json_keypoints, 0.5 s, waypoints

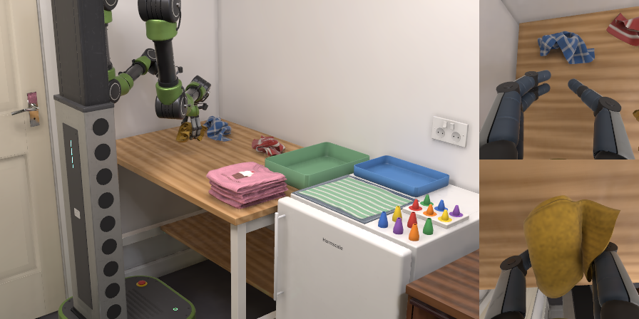R 417 110 98, 0 0 -100, 2 -100 0, 18, tips 0 -19 146, 12 17 147, -12 17 146. L 519 320 206, 64 6 -77, -11 -98 -17, 27, tips 0 23 146, 12 -21 146, -12 -21 146. Base. Camera -1149 -2206 956, 59 74 -33, 78 -62 0
{"right": {"points": [416.8, 109.8, 217.9, 416.6, 129.2, 97.9, 417.4, 90.7, 97.9], "thumb": [0.0, -18.8, 145.9], "index": [11.5, 16.8, 146.8], "middle": [-11.5, 16.7, 146.5]}, "left": {"points": [442.0, 312.7, 298.5, 515.9, 296.8, 202.5, 521.2, 342.4, 210.3], "thumb": [0.0, 22.6, 145.8], "index": [11.5, -20.9, 146.4], "middle": [-11.5, -21.1, 146.4]}, "base": [0.0, 0.0, 0.000]}

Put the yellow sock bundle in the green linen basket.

{"right": {"points": [507.6, -51.5, 279.3, 507.4, -33.6, 159.3, 508.0, -69.6, 159.3], "thumb": [0.0, -17.0, 145.2], "index": [11.5, 15.4, 146.3], "middle": [-11.5, 15.4, 146.0]}, "left": {"points": [442.0, 312.3, 298.6, 515.9, 296.3, 202.6, 521.2, 342.2, 210.4], "index": [11.5, -21.1, 146.3], "middle": [-11.5, -21.1, 146.2]}, "base": [0.1, 0.0, 0.000]}
